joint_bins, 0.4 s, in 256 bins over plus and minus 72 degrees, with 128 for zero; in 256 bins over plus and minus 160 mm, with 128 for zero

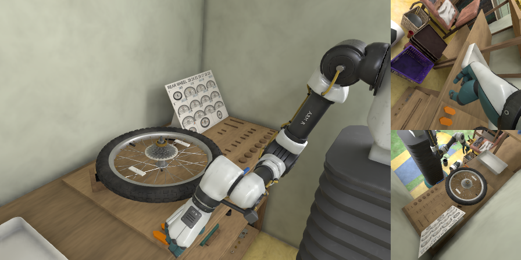R joints -4 19 112 1 -80 1, 395 -371 903, -14 -30 -94, 99 -3 -13, 10, tips 15 29 123, 16 64 124, 6 44 73, -10 40 65, -21 39 59. Torso joints 444. Base. Camera 774 -71 1477, -72 -53 -45, -61 79 4

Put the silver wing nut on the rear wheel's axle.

109 128 131 104 130 158 50 128 128 128 128 129 128 128 128 128 128 128 128 128 128 128 128 128 128 128
